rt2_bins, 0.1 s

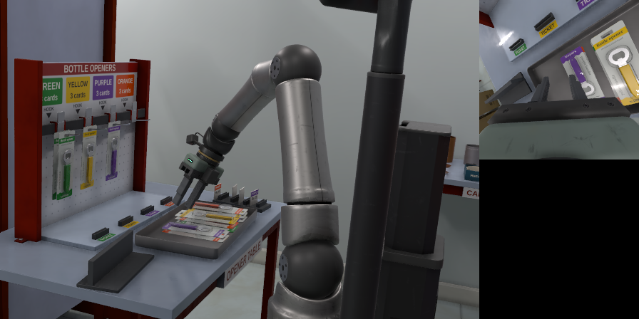R 443 -312 875, 38 22 -90, -30 -89 -34, 40. Base. Camera -153 1003 1279, 32 -93 -19, -94 -34 7

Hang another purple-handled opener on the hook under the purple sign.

0 121 121 125 107 129 148 162 128 128 128
